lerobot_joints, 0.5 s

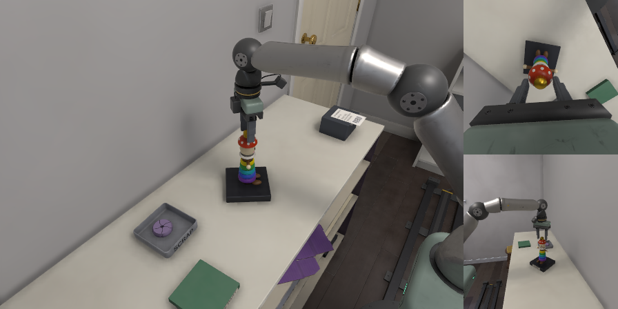R joints -13 37 -6 58 3 86 134, 651 106 218, 0 0 -100, -81 59 0, 50. Torso joints 400. Camera 243 680 701, 49 -60 -63, -79 -62 -2
{"j1.pos": -12.8, "j2.pos": 36.9, "j3.pos": -5.6, "j4.pos": 57.6, "j5.pos": 3.3, "j6.pos": 85.7, "j7.pos": 134.0, "grip.pos": 45, "t1.pos": 399.5}

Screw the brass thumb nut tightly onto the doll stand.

{"j1.pos": -12.6, "j2.pos": 37.6, "j3.pos": -5.8, "j4.pos": 50.1, "j5.pos": 3.4, "j6.pos": 92.5, "j7.pos": 134.1, "grip.pos": 45, "t1.pos": 399.5}
